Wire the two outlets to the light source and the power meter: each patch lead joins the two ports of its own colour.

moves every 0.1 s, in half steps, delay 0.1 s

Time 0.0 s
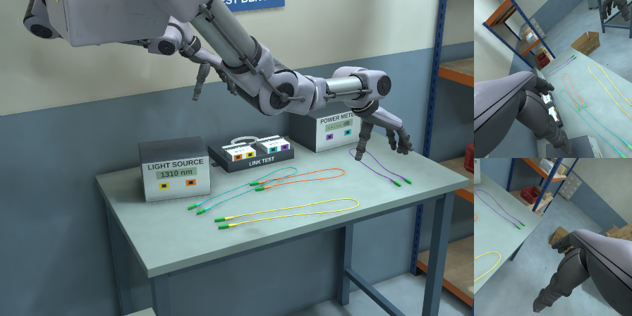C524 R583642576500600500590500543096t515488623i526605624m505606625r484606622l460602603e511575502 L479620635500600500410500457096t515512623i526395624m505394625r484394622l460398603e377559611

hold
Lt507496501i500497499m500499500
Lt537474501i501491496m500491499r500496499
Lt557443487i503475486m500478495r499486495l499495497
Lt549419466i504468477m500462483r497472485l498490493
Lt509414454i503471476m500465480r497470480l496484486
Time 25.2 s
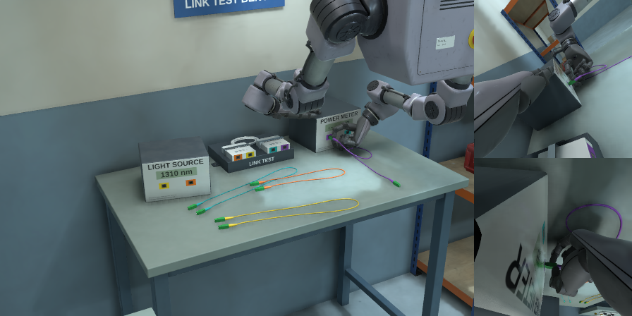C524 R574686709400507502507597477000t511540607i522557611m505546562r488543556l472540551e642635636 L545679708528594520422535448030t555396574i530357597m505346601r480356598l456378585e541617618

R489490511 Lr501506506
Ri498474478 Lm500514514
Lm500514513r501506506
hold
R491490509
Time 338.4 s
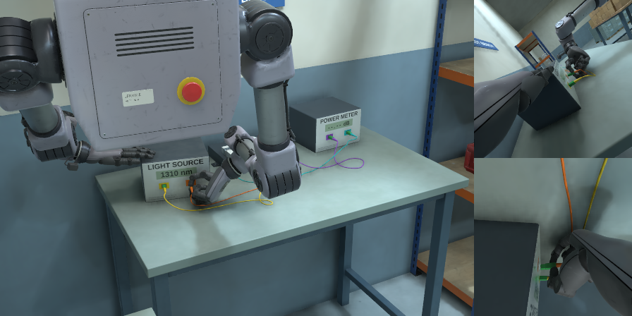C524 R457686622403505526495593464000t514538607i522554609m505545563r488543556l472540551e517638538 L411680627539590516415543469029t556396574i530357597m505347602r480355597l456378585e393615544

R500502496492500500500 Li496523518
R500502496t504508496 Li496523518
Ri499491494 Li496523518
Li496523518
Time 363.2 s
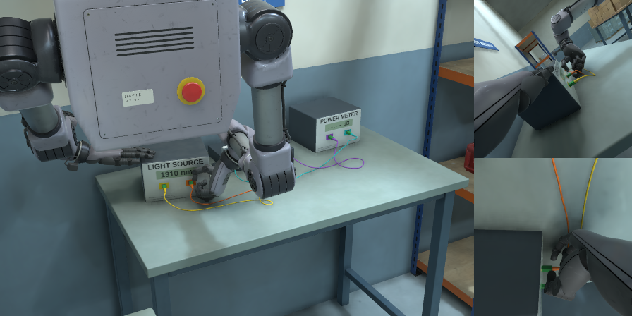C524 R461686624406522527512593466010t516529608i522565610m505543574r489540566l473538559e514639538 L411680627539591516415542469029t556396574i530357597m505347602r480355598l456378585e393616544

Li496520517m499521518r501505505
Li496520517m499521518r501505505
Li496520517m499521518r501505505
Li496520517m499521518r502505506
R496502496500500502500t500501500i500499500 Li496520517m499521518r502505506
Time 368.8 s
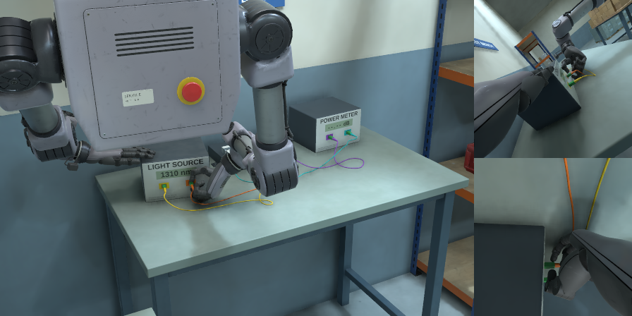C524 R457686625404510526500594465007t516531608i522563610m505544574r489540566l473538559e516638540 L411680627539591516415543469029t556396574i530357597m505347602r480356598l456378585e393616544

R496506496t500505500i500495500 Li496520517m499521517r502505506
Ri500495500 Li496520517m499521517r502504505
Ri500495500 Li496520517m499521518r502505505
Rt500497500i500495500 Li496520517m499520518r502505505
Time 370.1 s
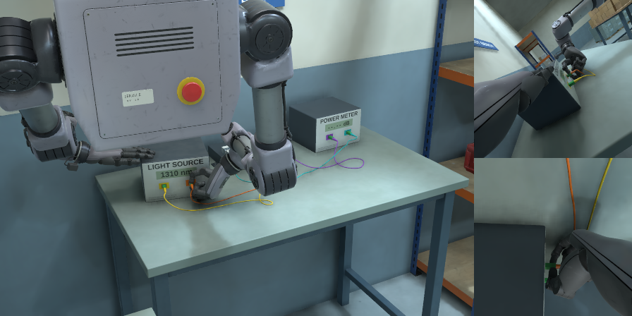C524 R457687625404510526500593464000t515535607i522554609m505544569r489540561l473538555e515638540 L411680627539591516415542469030t556396574i530356597m505346602r480355597l456378585e393616544

R503506486t501507498m500500497r500501497l500501498 Li496519516m499521518r502505505
R503506482t501508497i499493496m500500497l500501498 Li496520517m499521518r502505505
R505506478t501510496i499492495m500500497r500501498l500501498 Li496520517m499521517r502504505
R505506476t501511495i499491495 Li496520517m499521517r502505506
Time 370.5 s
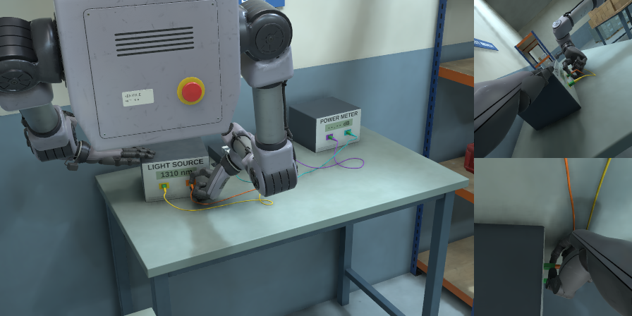C524 R457687624404510526500594465000t516535608i521554609m505544565r488541557l473539553e516638539 L411680627539591516415542469029t556396574i530357597m505347602r480356597l456378585e393616544

R506504472t502513494i499490494m500501498r500502499l500501499 Li496520517m499521517r502504505
R506502472t502513494i499489493 Li496520517m499521518r502505505
R506502472 Li496520517m499521518r502505505
R508504472t502513493i499488492 Li496520517m499521518r502504505
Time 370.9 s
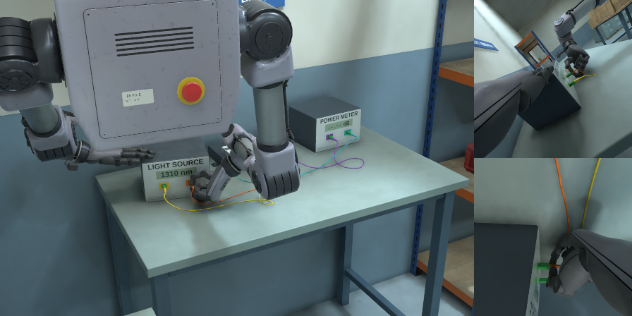C524 R458686621404510526500594465000t515537608i521553609m505545563r488543556l472540551e517639536 L411680627539591516415542469029t556396574i530357597m505347602r480355598l456378585e393616544

R505502480 Li496520517m499521518r502504505
Li496520517m499521518r502505505
Li496520517m499521518r502505505
Li496520517m499521518r502505505
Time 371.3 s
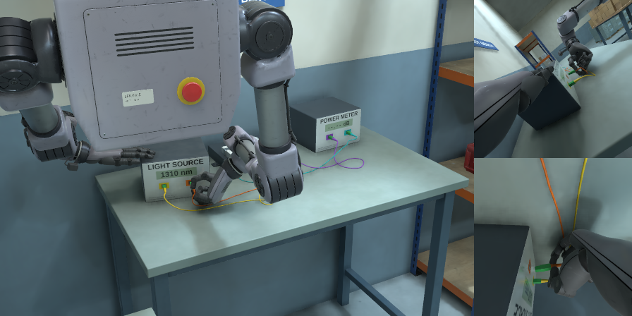C524 R459687618404510526500593464000t513538607i521553609m505545562r488543556l472540551e518639533 L411680627539591516415542469029t556396574i530357597m505347602r480355598l456378585e393616544

Li496520517m499521518r502504505
R500502496498500500500t504510495i499489494 Li496520517m499521518r502504505
R498502498494502498500i499490494 Li496520517m499521518r502505505
R498502498492504498500t504509496 Li496521517m499521518r502505505
R498502498492506500500i499491494 Li496521517m499521518r502505505
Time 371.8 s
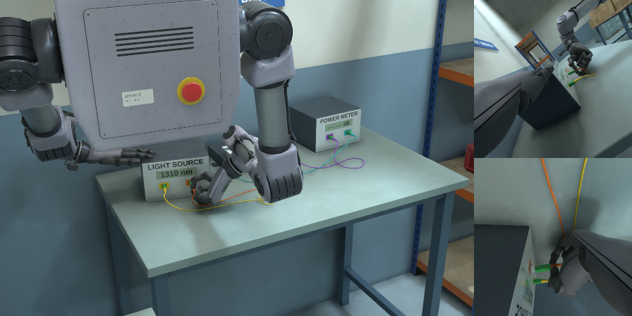C524 R458687618404511527501593463000t513538607i521553609m505545562r488543556l472540551e518639534 L411680627539591516415542469029t556396574i530357597m505347602r480355597l456378585e393616544

R500504498 Li496520517m499521518r502504505
Rt503509496 Li496520517m499521518r502504505
Li496520517m499521518r502504505
Li496520517m499521519r502505505
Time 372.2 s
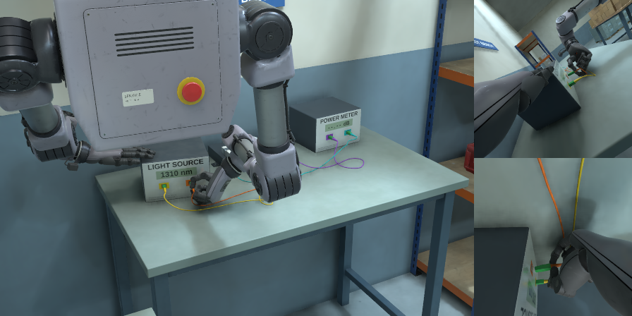C524 R458687619405512529500591460000t514538607i521553609m505545562r488543556l472540551e517639534 L411680627539591516415542469029t556396574i530357597m505347602r480355597l456378585e393616544

Li496520517m499521519r502505505
R500502496498500498500 Li496520517m499521519r502505505
R500502496494502494500 Li496520517m499520518r502505505
R500500498493504492500 Li496520517m499521518r502504505
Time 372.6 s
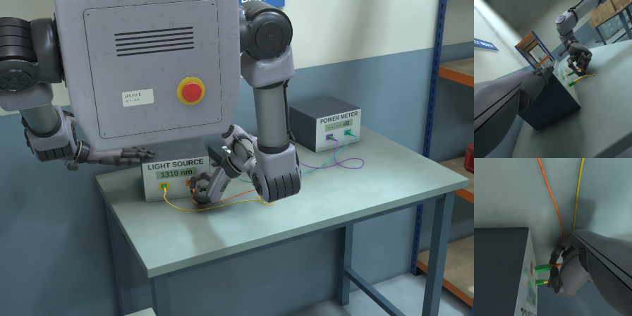C524 R458687619405513529500591459000t513538607i521553609m505545562r488543556l472540551e517639534 L411680627539591516415542469029t556396574i530357597m505346602r480355597l456378585e393616544

R500500498493502492500 Li496520517m499521518r502504505
R498500498494502494500 Li496520517m499521518r502505505
Li496520517m499521518r502505505
R500502496500500498500 Li496520517m499520517r502505505
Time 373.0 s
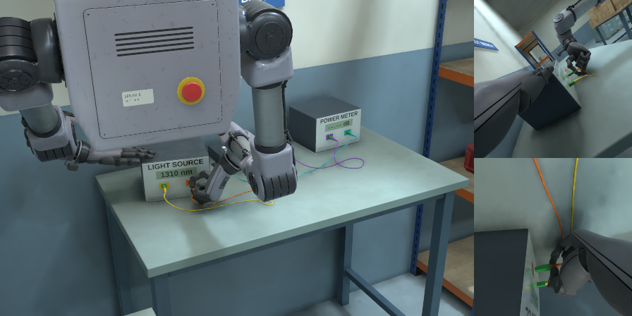C524 R458687620407520530505589455000t513538607i521553609m505545562r488543556l472540551e515639535 L411680627539591516415543469029t556396574i530357597m505346602r480355598l456378585e393616544

Li496520517m499520517r502505505
Li496520517m499520517r502505505
Li496520517m499520517r502505506
R500504496 Li496520517m499520517r502505506
R500504500 Li496520517m499520517r502505506
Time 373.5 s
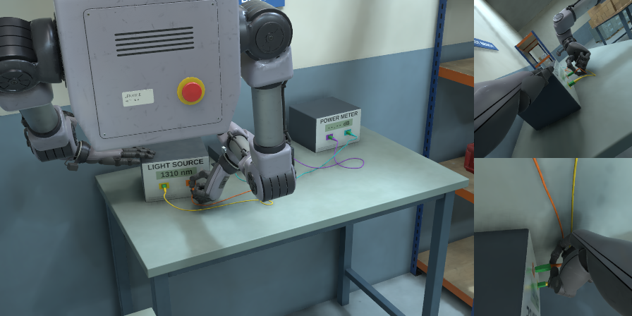C524 R458687620407521530505589455000t513538607i521553609m505545562r488543556l472540551e514639535 L411680627539591516415542469029t556396574i530357597m505347602r480355597l456378585e393616544

R500502502 Li496520517m499520517r502505506
R498502502 Li496520517m499520517r502505506
R498500502 Li496520517m499520517r502505506
Li496520518m499520517r502504505
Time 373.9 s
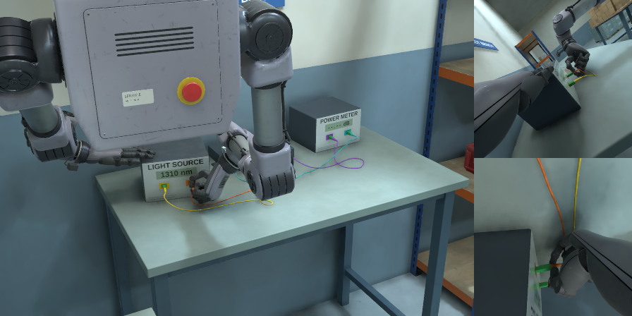C524 R458687621407521530505589455000t513538607i521553609m505545562r488543556l472540551e514639536 L411680627539591516415542469029t556396574i530357597m505347602r480355598l456378585e393616544

R500500500 Li496520518m499520518r502505506
Li496521518m499521518r502507507
R500500500 Li496520517m499521518r502508508
Li496519517m499521518r502508507
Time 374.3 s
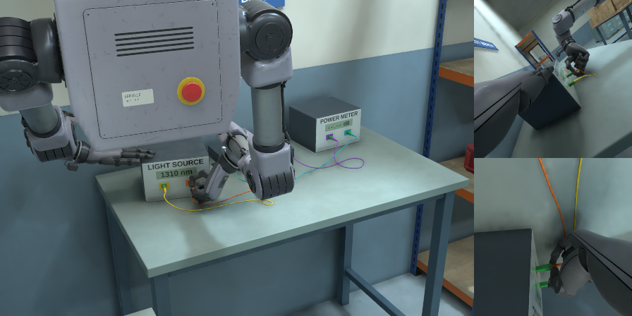C524 R458687621407521530505589455000t513538607i521553609m505545562r488543556l472540551e514639537 L411680627539591516415542468030t556396574i530357597m505346602r480355598l456378585e393616544

Li496520517m499521517r502504504
R498500496 Li496520517m499520517r502504504
Rt502504499i500495498 Li496520516m499520517r502504505
R500500496t499500500i500499500 Li496520516m499520517r502504505
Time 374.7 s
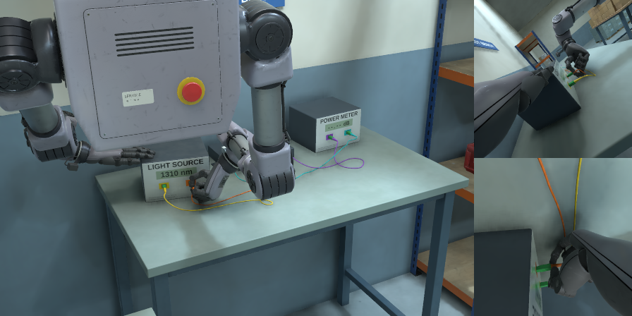C524 R458687621407521530505589455000t513538607i521553609m505545562r488543556l472540551e514639537 L411680627539590516415543469029t556396574i530357597m505347602r480355597l456378585e393616544

R500498496t500499500i500501500 Li496520517m499520518r502504505
R500498496 Li496520517m499520518r502505505
R500498496t501501499i500499499 Li496520517m499520518r502505504
R500498496500500502500t501501499i500499499 Li496520517m499521518r502505505
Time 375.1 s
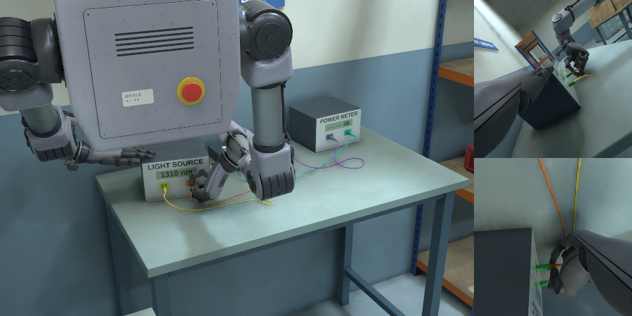C524 R458686621407521530505589455000t512537608i522555610m505545562r488543556l472540551e514639537 L411680627539591516415542468030t556396574i530357596m505346602r480355597l456378585e393616544

R500500498504498504500t500497499i500503499 Li496520517m499521518r502505505
R500502502508498504500t501492501i501508499m500499504r500499503l500499503 Li496520517m499521518r502506506
R500502504510498507500t502491501i501509499m500499506r500497506l501498505 Li496520517m499521518r502506506
R498502504510496507500t502496501i500505500m500500506r500497507l501498505 Li496520517m499521518r502506506
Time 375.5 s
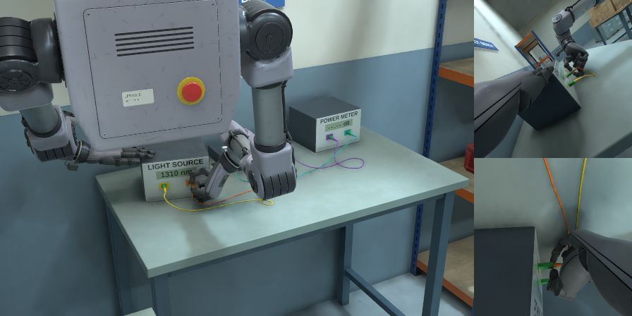C524 R458686622406517530503591459005t513532608i522560609m505544565r488542557l473539553e515639537 L411680627539591516415542469029t556396574i530357597m505346602r480356597l456378585e393616544

R500502502508496504500t502501501i500500501m500500506r500499506l500499505 Li496520517m499521518r502506507
Rt501502500m500500505r500500504 Li496520517m499521518r502506507
Rm500499504 Li496520517m499521518r502506507
Rl500500501 Li496520518m499521518r502505506
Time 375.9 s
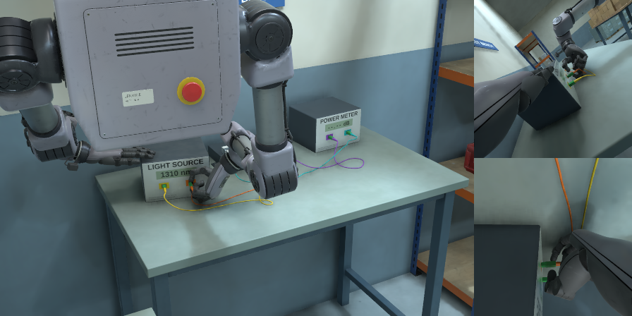C524 R457686623405512528501593463007t515531608i522562610m505544572r489540565l473538558e516639537 L411680627539591516415542469029t556396574i530357597m505347602r480356598l456378585e393616544

Rr500500501 Li496520518m499521518r502505506
Rm500500501 Li496520518m499521517r502505506
R500502496500500498500 Li496520517m499521517r502505505
R498502494500500494500 Li496519516m499521517r502504505
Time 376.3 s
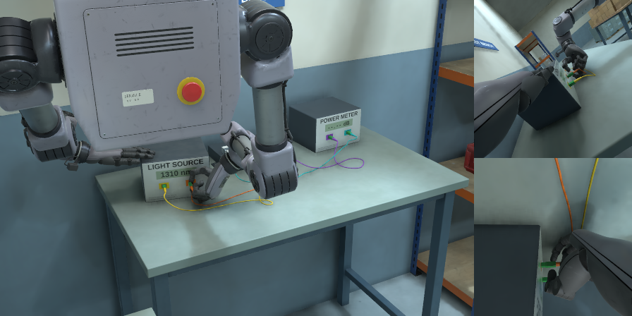C524 R457686623405513529501593463006t515531608i522562610m505543574r489540566l473538559e516639537 L411680627539591516415542469029t556396574i530357597m505347602r480355598l456378585e393616544

R496502494500500492500 Li496519516m499521518r502504505
R494504494500500492500t501502500i500497499m500500499 Li496520517m499521518r502504505
R496504494502500494500t500501500i500498500m500501500 Li496520517m499521518r502505505
R498506494t500504500i500496500m500501500 Li496520517m499521518r502504504
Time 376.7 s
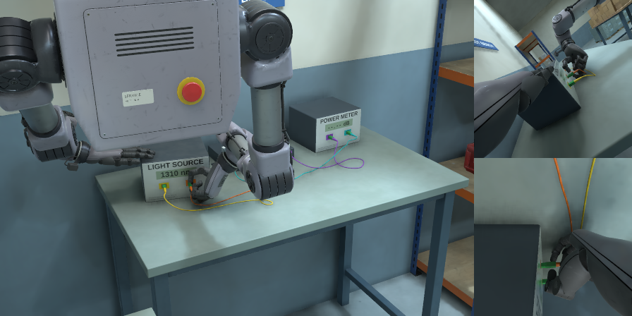C524 R457686623406517529506593464005t516532608i522560609m505543574r489540566l473538559e513639537 L411680627539591516415542469029t556396574i530357597m505347602r480355598l456378585e393616544

Rt500504500i500496500m500500501 Li496520517m499521518r502504504
R500506496i500495500 Li496520517m499521518r502505505
Rt500503500i500495500 Li496520517m499521518r502505505
Rt500500499i500499499m500500499 Li496520517m499521518r502505505
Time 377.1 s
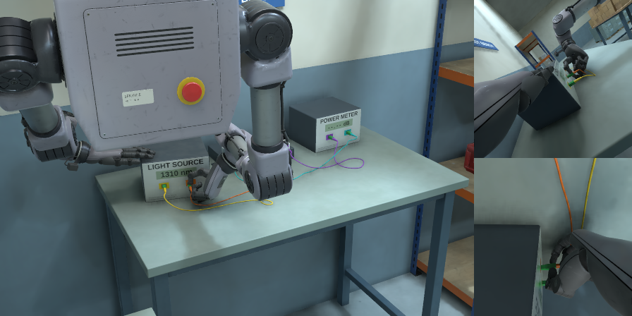C524 R457687623406518529507593465000t516535608i522556610m505544575r489540566l473538559e513639536 L411680627539591516415542469029t556396574i530357597m505347602r480355597l456378585e393616544

Rt501503498i500497497m500500497r500500498l500500499 Li496521517m499521518r502505505
Rt501506496i499494495r500500497l500500497 Li496521517m499521518r502505505
Rt501507497m500500497r500500497 Li496521517m499521518r502505506
Rt501508497i500493496m500500497r500500497l500500498 Li496520517m499521518r502506506
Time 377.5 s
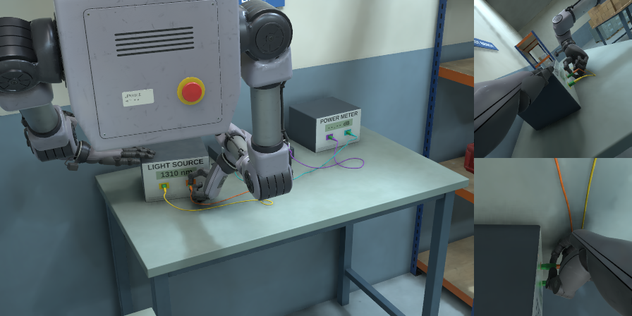C524 R457687623406518529507593465000t516536607i522555609m505544572r489540564l473538557e513639536 L411680627539591516415542469029t556396574i530357597m505347602r480356597l456378585e393615544

Rt501507498m500500497r500500497l500500498 Li496520517m499521518r502506506
Rm500500497r500500497l500500498 Li496520517m499521519r502505506
Rt501507497i499492496m500500497r500500497l500500498 Li496520517m499521518r502506507
Rm500500497r500501497l500501498 Li496520517m499521518r502505506
